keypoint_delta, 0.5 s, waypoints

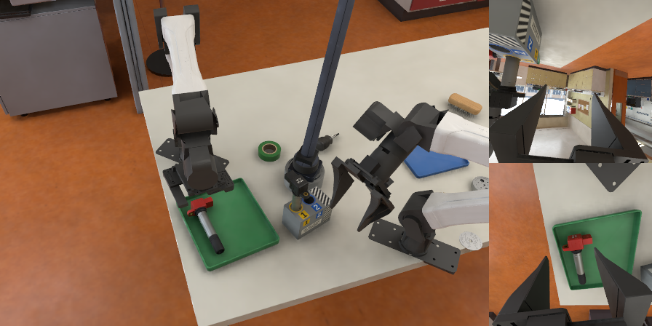R -116 803 684, -3 100 0, 90 3 44, 75. L 220 770 576, -65 55 -53, 60 -5 -80, 75. Camera 895, 0 73 69, 100 -1 0

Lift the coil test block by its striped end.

R506520508501500492497502501 L481517557487495503496496509
